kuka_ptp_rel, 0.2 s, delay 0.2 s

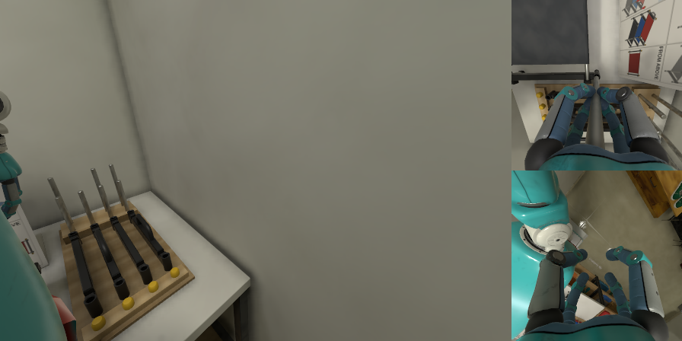R joints 145 65 -19 114 21 112 144, -82 -306 709, -1 -19 -98, -100 0 1, 40, tips 0 -27 123, 27 0 123, 0 27 123, -27 0 123. L joints 12 127 -90 113 -58 27 103, 24 646 211, -20 0 -98, -69 71 14, 6, tips 0 10 123, 12 0 123, 0 -10 122, -9 0 122. Torso joints 607. Base. Head 43 23. Camera 143 63 438, 67 63 -39, 68 -73 0

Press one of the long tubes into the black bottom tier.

R: PTP_REL {A1 -0.01, A2 -0.06, A3 -0.05, A4 0.00, A5 -0.07, A6 0.00, A7 -0.03}
R: GRIP(40.3)
L: PTP_REL {A1 -0.44, A2 -1.24, A3 0.21, A4 -0.75, A5 -0.57, A6 -0.44, A7 0.68}
L: GRIP(0.0)
L: SET_middle({middle_x 0.0, middle_y -1.0, middle_z 0.0})
